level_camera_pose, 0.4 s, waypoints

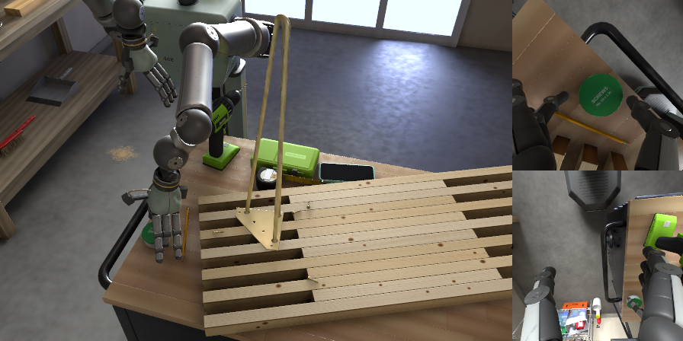R -316 709 1069, 0 100 0, 96 0 -29, 126, tips 0 -75 145, 23 74 147, 0 74 147, -23 74 147. L -254 869 718, -27 96 -11, -39 0 92, 88, tips 0 54 145, 23 -103 129, 0 -52 147, -23 -99 132. Camera 906, -1 69 73, 100 1 0
R421677517500600500596500471126t500500500i500500500m500500500r500500500 L437717429473596489461500592088t500500500i500500500m500500500r500500500

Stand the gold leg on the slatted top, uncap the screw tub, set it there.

L436723430473596489461500592089i500500501r500497497
